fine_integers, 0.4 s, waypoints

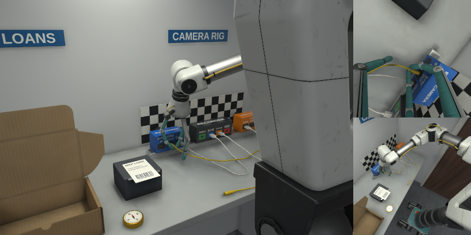R 631 -101 54, 21 1 -98, 97 8 21, 47, tips 0 -69 199, 7 -8 195, -6 -8 195. Base. Camera -178 280 481, 85 -41 -33, -43 -90 1
63093,-10146,5361,20240,21957,2316,4747,0,-6944,19945,741,-779,19550,-599,-826,19532,0,0,0

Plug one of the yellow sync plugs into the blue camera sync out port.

64225,-10068,5713,20183,21877,2478,5438,0,-6950,19942,-1471,-2,18976,1615,-109,18963,13,-3,1
